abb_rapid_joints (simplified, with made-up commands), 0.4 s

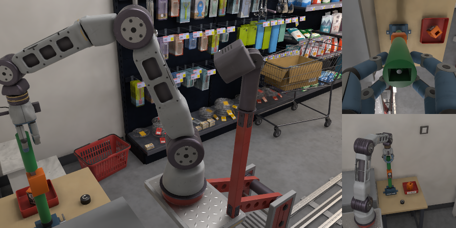R joints 30 15 99 0 66 60, 722 -252 425, 0 0 -100, 0 -100 0, 31, tips 19 -22 146, 18 24 147, -18 5 140, -18 -5 140. Torso joints 410. Camera 770 646 926, -50 -74 -46, -83 56 0
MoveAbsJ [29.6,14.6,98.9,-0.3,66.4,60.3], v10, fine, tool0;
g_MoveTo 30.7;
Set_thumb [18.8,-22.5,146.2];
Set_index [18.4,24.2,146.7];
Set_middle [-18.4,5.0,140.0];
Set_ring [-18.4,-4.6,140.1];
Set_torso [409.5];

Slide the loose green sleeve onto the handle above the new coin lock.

MoveAbsJ [29.6,15.5,101.3,-0.3,62.9,60.3], v60, fine, tool0;
g_MoveTo 19.3;
Set_thumb [18.8,-23.6,146.2];
Set_index [18.4,24.9,147.4];
Set_middle [-18.4,4.7,140.0];
Set_ring [-18.4,-4.4,140.1];
